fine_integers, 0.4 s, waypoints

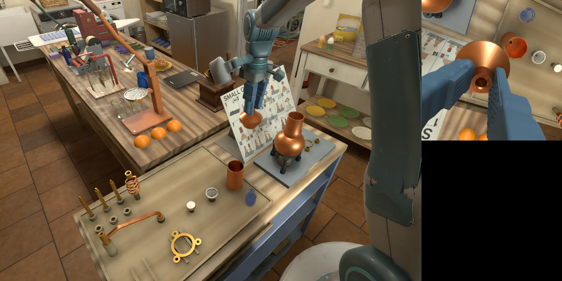R 491 -313 315, 1 5 -100, 4 100 5, 22. Base. Camera 148 234 738, 52 -55 -66, -74 -67 -3
49103,-31272,31510,688,31354,814,2162,0,0,0

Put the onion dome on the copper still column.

41946,-41452,35387,694,31428,721,15,0,-19,0
